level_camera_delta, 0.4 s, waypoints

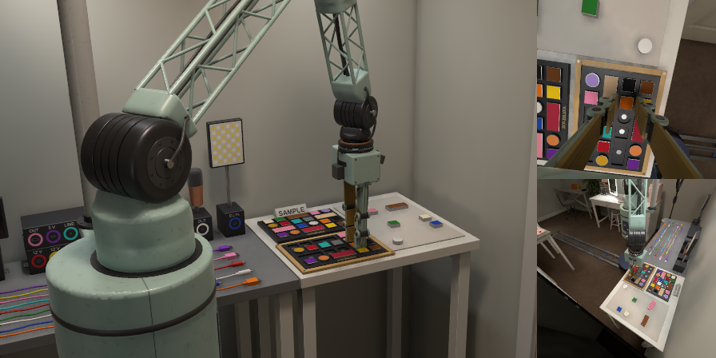R 198 755 1746, 0 100 0, 36 0 -93, 36. Base. Camera 795, -1 32 95, 100 4 0

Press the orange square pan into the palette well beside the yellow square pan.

R500498500500501499496 B500500500
